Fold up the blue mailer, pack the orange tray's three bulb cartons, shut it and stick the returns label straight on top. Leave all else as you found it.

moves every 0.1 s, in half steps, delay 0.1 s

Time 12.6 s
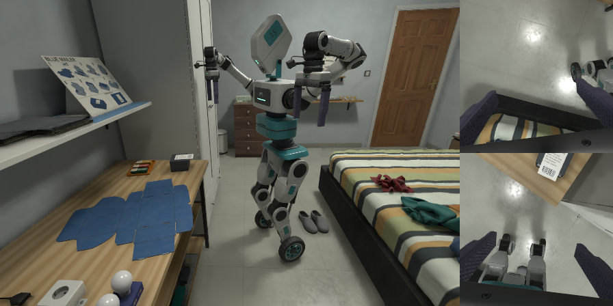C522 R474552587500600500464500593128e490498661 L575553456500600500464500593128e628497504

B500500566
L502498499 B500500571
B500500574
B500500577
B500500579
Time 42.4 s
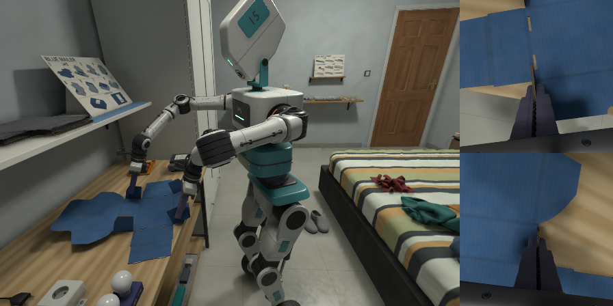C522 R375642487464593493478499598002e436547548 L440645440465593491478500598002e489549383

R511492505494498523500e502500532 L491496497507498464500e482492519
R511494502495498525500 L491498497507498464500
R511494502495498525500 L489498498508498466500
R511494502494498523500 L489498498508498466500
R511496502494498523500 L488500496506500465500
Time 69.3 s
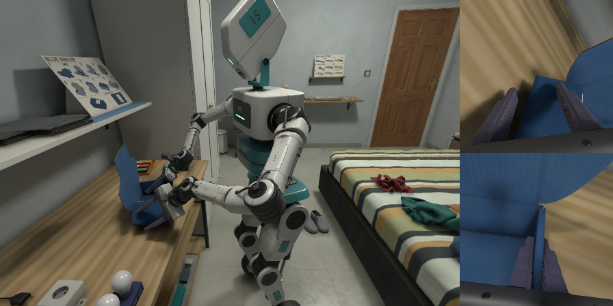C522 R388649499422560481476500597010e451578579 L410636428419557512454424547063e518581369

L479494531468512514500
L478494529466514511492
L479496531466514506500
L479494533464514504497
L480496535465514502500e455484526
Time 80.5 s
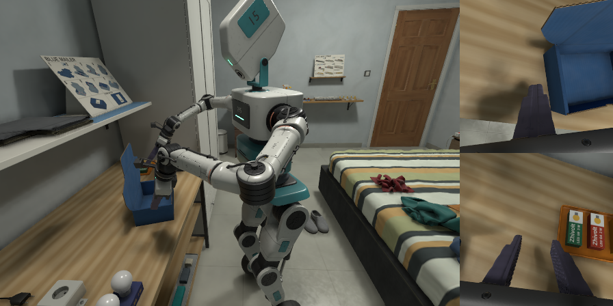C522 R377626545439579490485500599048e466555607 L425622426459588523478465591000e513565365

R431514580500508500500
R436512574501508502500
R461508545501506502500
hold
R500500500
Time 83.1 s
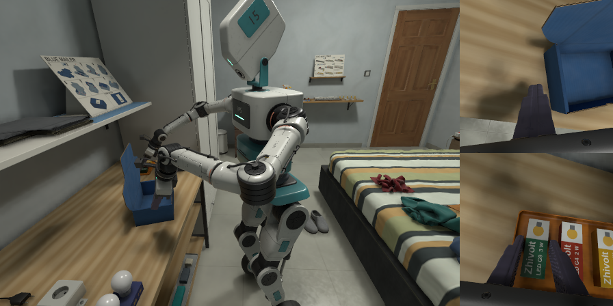C522 R353648563439579493489500599042e456564596 L425622426459588523477466591000e513564365

hold
R500500500500500500497
hold
R500500500500500500497
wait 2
R502474499
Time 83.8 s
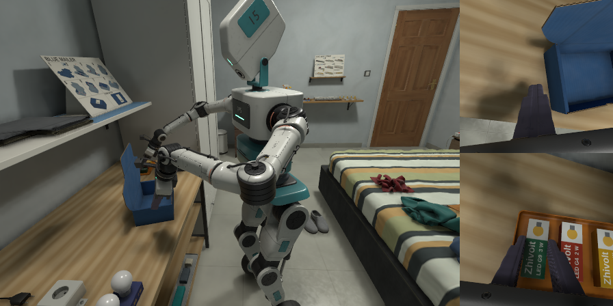C522 R353648563439579493489500599035e456564596 L425622426459588523477466591000e513564365

R508446497
R528428488
R553428474
R567444456500498500500
R574464438500496500500
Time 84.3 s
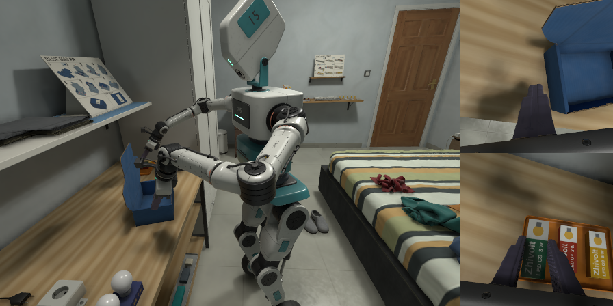C522 R359634560439579493489500599035e461558603 L425622426459588523477466591000e513564365

R577478427500494500500
R576486423500492500500e506494506
R575490421499492498500e496492498
R573490422499494498500e490498492
R573490422500494500500
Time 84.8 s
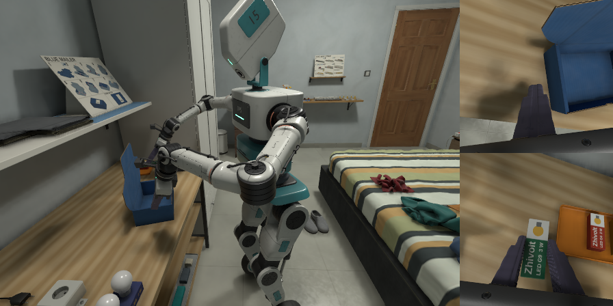C522 R380627541439579490483500599035e465556606 L425622426459588523477466591000e513564365

R572490421500492500500
R565492413499492498500
R553494407
R538498402 L500502500
R528500397
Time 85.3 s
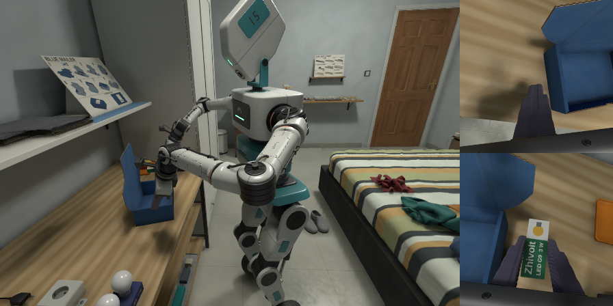C522 R398625518440579486478500598035e457559599 L425622426459588523477466591000e513565365

R522500396e443518408
R521500395500498500500e449512402
R521500395e457512399
R521500395
R521498395
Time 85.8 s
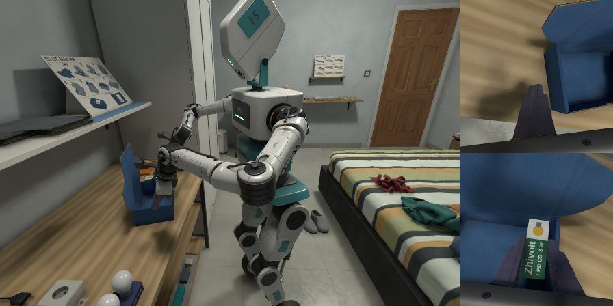C522 R405625489440579486477500597035e443564573 L425622426459588523477466591000e513564365

R521502397
R516520408
R509544424e503522421
R499566455e508528454
R491576482e512534482
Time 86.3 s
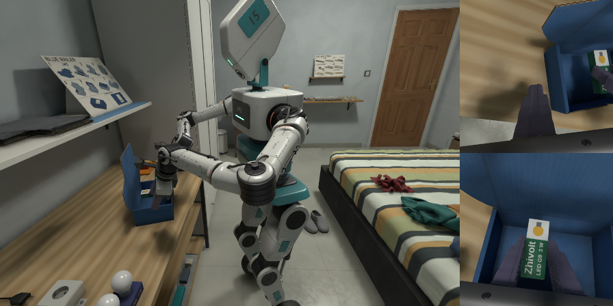C522 R409630463440579487478500597035e439570546 L425622426459588523477466591000e513564365

R492568498e511530495
R494550499
R494540499
R496534501500500500513
R498520501
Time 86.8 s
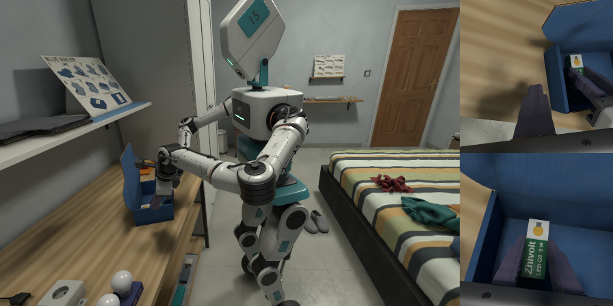C522 R407646460440579486477500597035e442577543 L425622426459588523477466591000e513564365

hold
hold
hold
hold
R508462502
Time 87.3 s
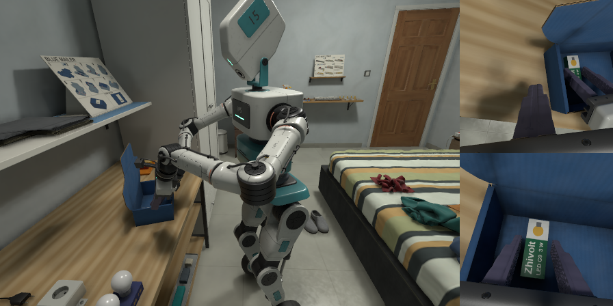C522 R407648460440579486477500597048e442579543 L425622426459588523477466591000e513564365

R518424505e485466510
R518412512e483456514
R512414521e486458522
R498428547e489460545
R484446573
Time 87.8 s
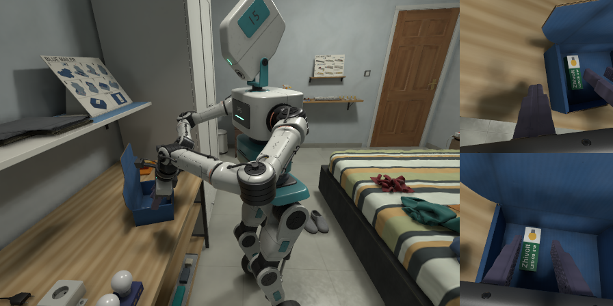C522 R410628464440579486477500597048e439570546 L425622426459588523477465591000e513564365

R477470592
R477490602
R478500604
R478500604e534480605
R478498604e541474600
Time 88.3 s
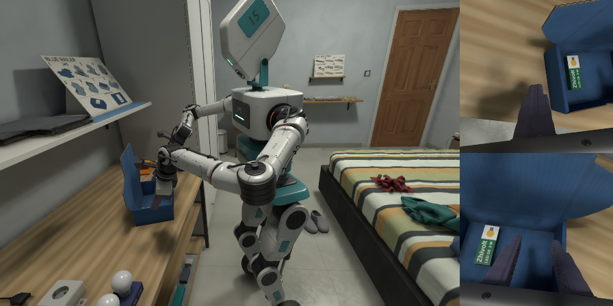C522 R404623491440579486477500597048e443565572 L425622426459588523478465591000e513564365

R476498605e550476597
R476500605
R472502603
R464504601500502500500
R455506598500504500500
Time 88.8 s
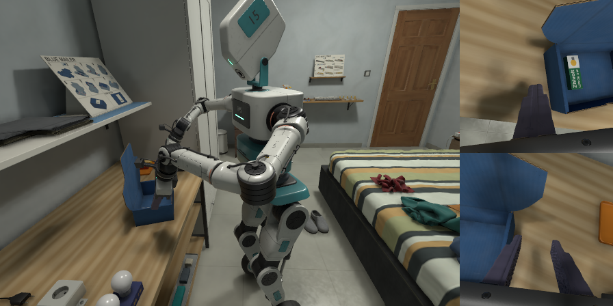C522 R397623520440579486477500597048e457558598 L425622426459588523478465591000e513564365

R447510593500506500500
R440512590500506500500
R439512589500506500500
R439512589500506500500
R439512589501506502500
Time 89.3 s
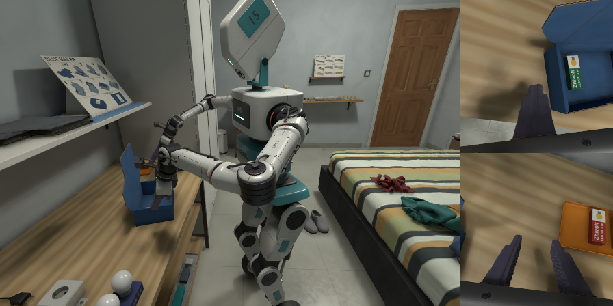C522 R382626545440579488482501598048e469555609 L425622426459588523477465591000e513564365

R439512589501506502500
R439512589500506500500e497494499
R439512589500506500500e492494496
R438512587501506502500
R445512580
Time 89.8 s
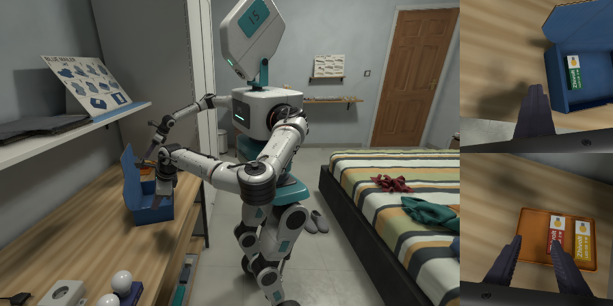C522 R365629570439579492487501599048e470554610 L425622426459588523477466591000e513564365

R467506548500502500500
R489502517
R498500501503502501500
hold
hold
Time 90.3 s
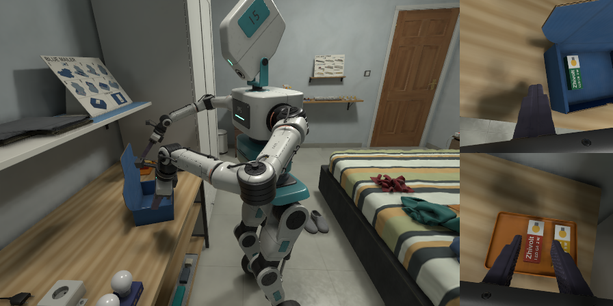C522 R359630579439579493489500599048e468555608 L425622426459588523477466591000e513564365

R491526497
R481550496
R476556497
R477550498
R483540499
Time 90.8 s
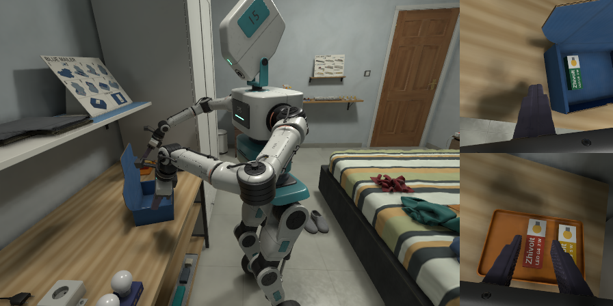C522 R355640578439579493489500599048e463559604 L425622426459588523477466591000e513564365

R487534499
R487532499
R487528499500500500497
R490520499
R494510499
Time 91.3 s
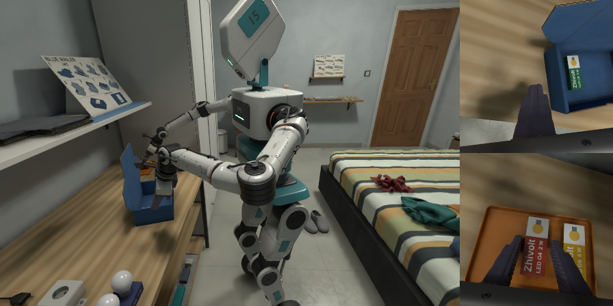C522 R351649578439579493489500599048e459564599 L425622426459588523477466591000e513564365

hold
R500500500500500500497
hold
R500500500500500500497
hold
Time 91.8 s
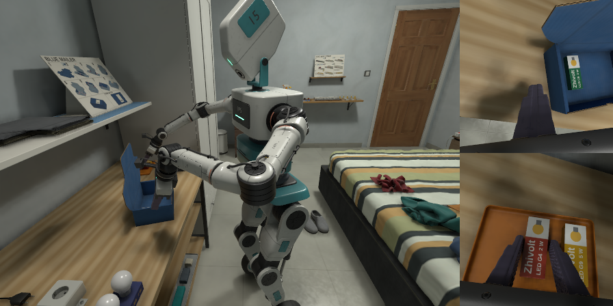C522 R350650578439579493489500599040e458565598 L425622426459588523477466591000e513564365

R500500500500500500497
hold
R500500500500500500497
hold
R500494500
R502472499
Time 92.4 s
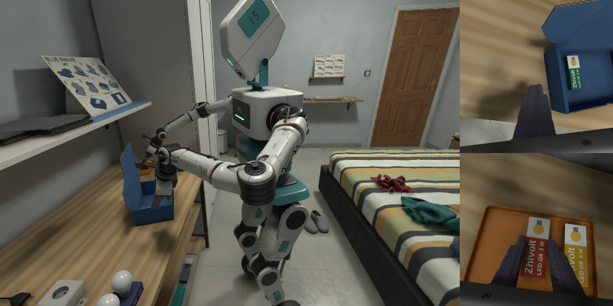C522 R351650578439579493489500599036e458565598 L425622426459588523477466591000e513564365

R508448497500500500497e512470521
R528432488e526460535
R553428474
R564442452500498500500
R567464431500496500500
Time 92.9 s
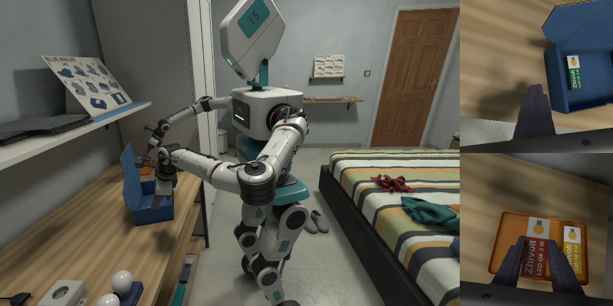C522 R359634574439579494489500599035e464557605 L425622426459588523477465591000e513564365

R565478418499494498500
R565486413499494498500
R565488413500494500500
R565490413500494500500
R564490412499494498500e487496492
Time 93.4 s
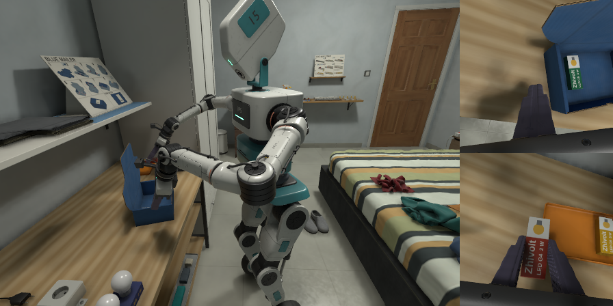C522 R377629551439579491484499599035e469555609 L425622426459588523477466591000e513564365

R564488412499494498500e481498486
R564486412500494500500
R564490412500494500500
R557492409499494498500
R547494404499494498500
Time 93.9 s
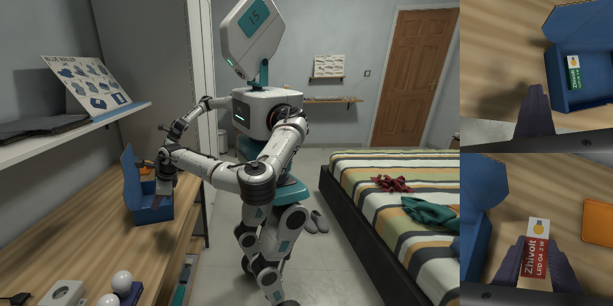C522 R394625526440579487479500598035e463557604 L425622426459588523477466591000e513564365

R534496400
R525498397e438516418
R521500395
R520500393
R521500395
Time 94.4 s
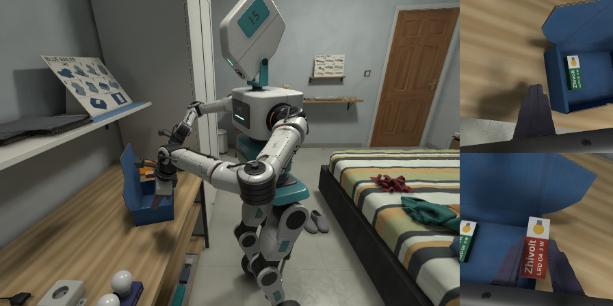C522 R403625498440579486477500597035e448562585 L425622426459588523477466591000e513564365

R519506398e466514398
R514528413
R506552433
R497574463
R491580487
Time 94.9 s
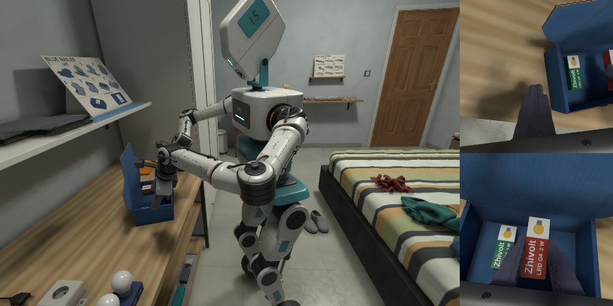C522 R406633475440579486477500597035e440569559 L425622426459588523477466591000e513564365

R492568498e508528494
R494550499e507518496
R494538499e507516496
R496534501500500500513e505514497
R498522501
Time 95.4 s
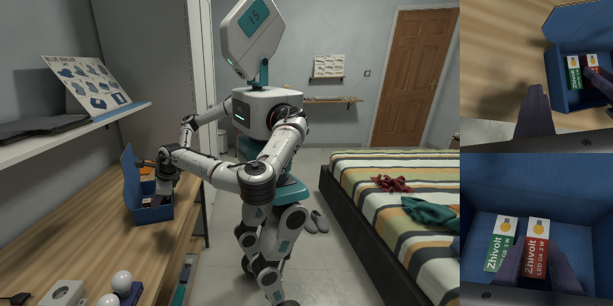C522 R404648474440579486477500597035e442577556 L425622426459588523477466591000e513564365

hold
hold
hold
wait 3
R509462503
R518424505
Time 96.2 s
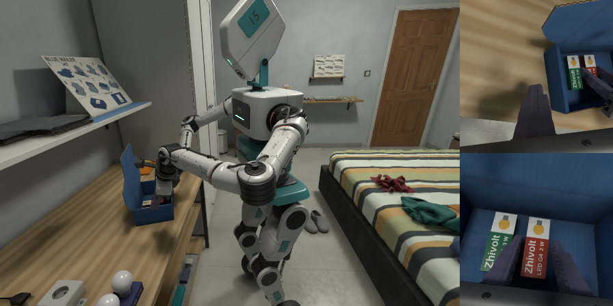C522 R404650474440579486477500597048e443578556 L425622426459588523477466591000e513564365

R518410509e488458518
R512414518e488454522
R497422543
R485436568
R479462588
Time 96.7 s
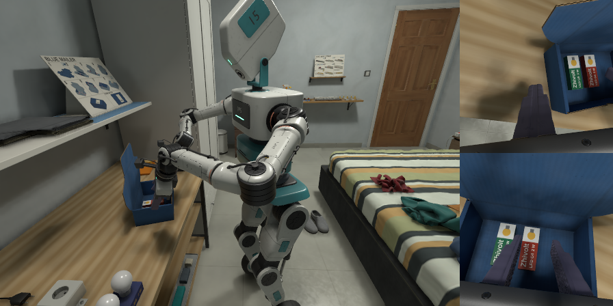C522 R407628479440579486477500597048e440567563 L425622426459588523477465591000e513565365

R480488600
R479498605e543476601
R479498605500500500503e550472594
R476498605e558476587
R472502603e563476583
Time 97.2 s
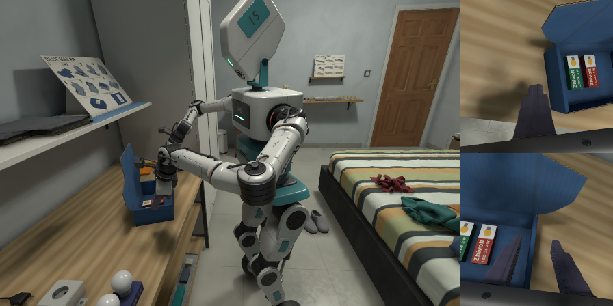C522 R401622506440579486477500597048e451560590 L425622426459588523478465591000e513564365

R465504603500502500500
R458504600500504500500
R452506597500506500500
R449508597500506500500
R448508595500506500500
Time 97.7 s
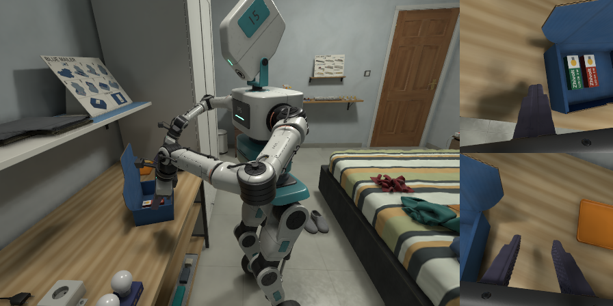C522 R391623534440579487479501598051e467555608 L425622426459588523477465591000e513564365

R448508595501506502500
R448508595503506501500
R448508595502506499500
R447508593500504500500
R448508595500504500500
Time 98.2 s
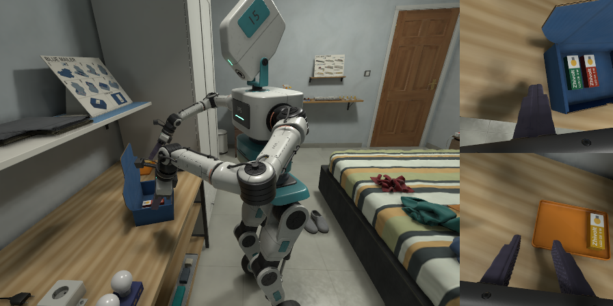C522 R377626561440579490484500599051e474553613 L425622426459588523477465591000e513564365

R448508595501506502500
R448508595501506502500
R448508595500506500500e481500489
R452508587
R471502553501502502500
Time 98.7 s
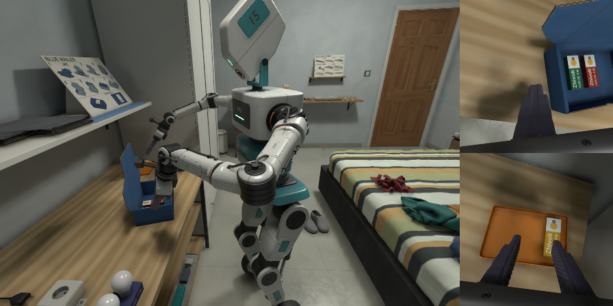C522 R362628587439579493489501599051e473554612 L425622426459588523477466591000e513564365

R491502518
hold
hold
hold
hold
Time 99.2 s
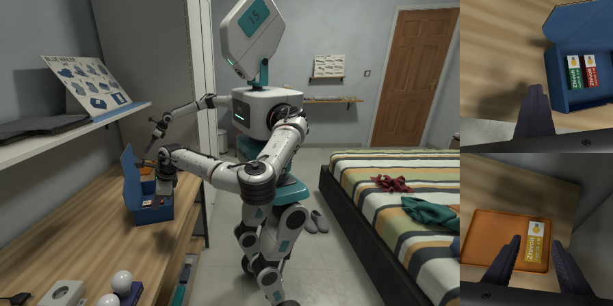C522 R358629594439579494490500599051e471554610 L425622426459588523477466591000e513564365

R490526499
R480550499
R477556498500498500500
R477550498
R482542498
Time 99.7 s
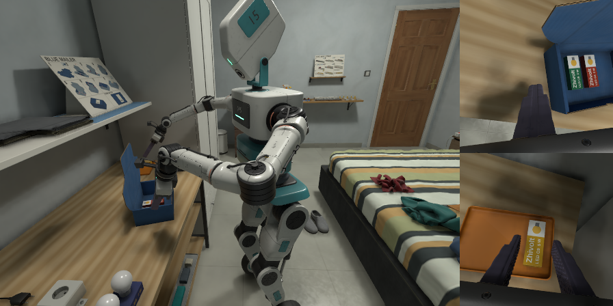C522 R355637594439579493489500599051e466558607 L425622426459588523477466591000e513564365

R484534498
R487532499
R487530499500500500497
R491520501
R496508501
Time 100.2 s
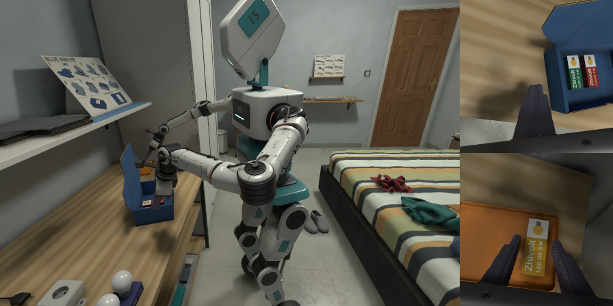C522 R350647593439579493489500599051e461564600 L425622426459588523477466591000e513564365

hold
hold
R500502500500500500497
hold
R500500500500500500497
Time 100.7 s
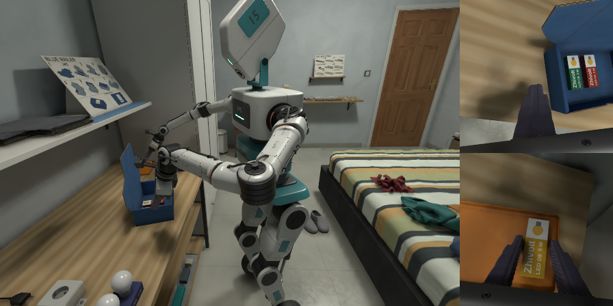C522 R350648594439579493489500599045e460565599 L425622426459588523477466591000e513564365

hold
R500500500500500500497
hold
R500500500500500500497
hold
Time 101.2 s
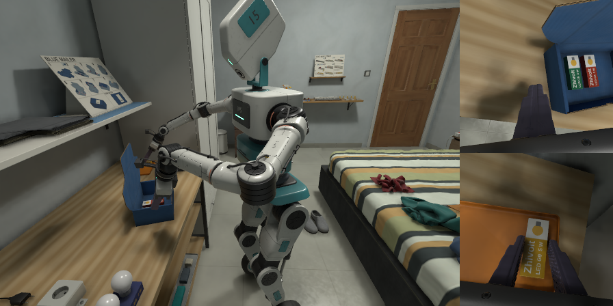C522 R350648594439579493489500599039e460565599 L425622426459588523477466591000e513564365

R500500500500500500497
hold
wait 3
R502474499
R508446497
R528428488
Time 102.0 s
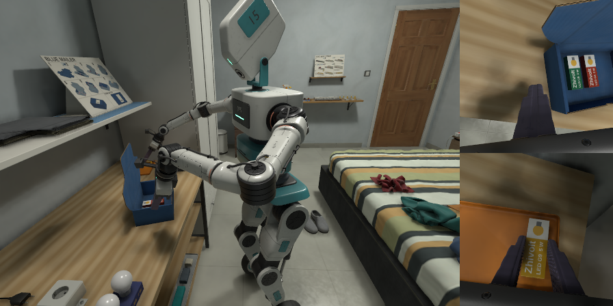C522 R350646593439579493489500599035e461564600 L425622426459588523477466591000e513564365

R550428474
R560444450500498500500
R561466426
R558484413499496498500
R554490408499494498500e511488509
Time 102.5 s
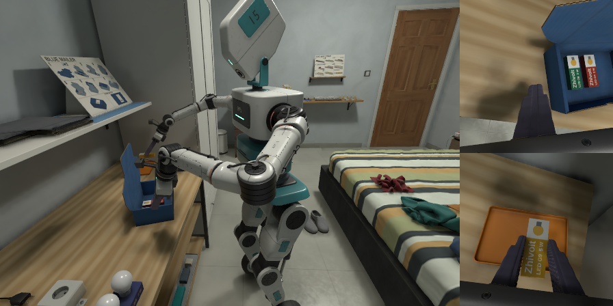C522 R363630583439579493488500599035e472555611 L425622426459588523477465591000e513564365

R553494407500494500500
R553492407500494500500
R556494407499494498500
R553492407499494498500
R553494407
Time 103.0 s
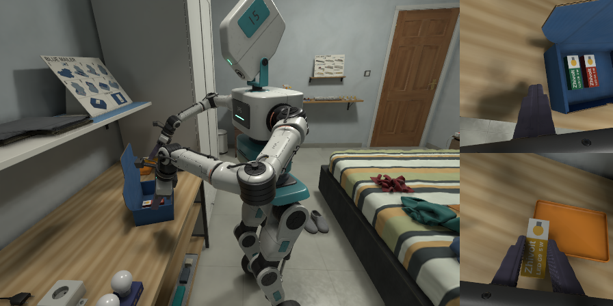C522 R378628558439579490483500599035e473553612 L425622426459588523477466591000e513564365

R553494407500496500500
R553492407500494500500e468502478
R554492408499494498500e464506471
R549492407499496498500e456516460
R544496403500496500500e448520448
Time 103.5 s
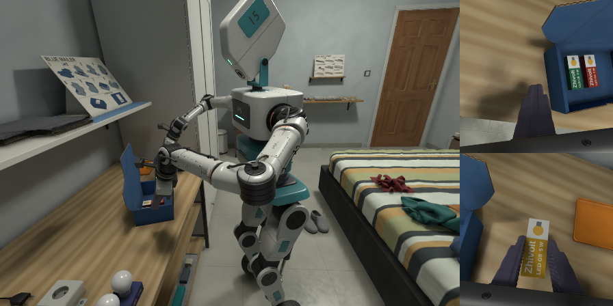C522 R392625532440579487479500598035e465556606 L425622426459588523477466591000e513564365

R534498400e441516436
R526500398
R519500396
R516502398
R512522410
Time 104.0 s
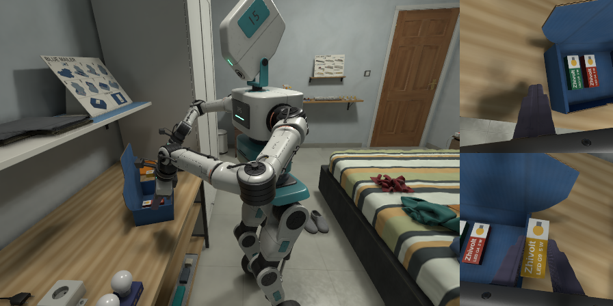C522 R401625504440579486478500597035e449561587 L425622426459588523477466591000e513565365

R506544426499498498500
R500566457e491530453
R492578484e501530476
R491566497
R493548500
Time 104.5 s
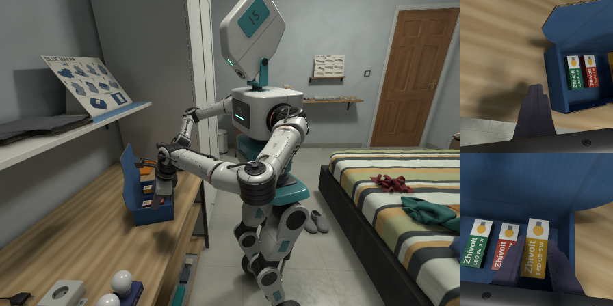C522 R402638487440579486477500597035e443570570 L425622426459588523477466591000e513564365

R496536501
R497532499500500500513
R497520499
hold
hold
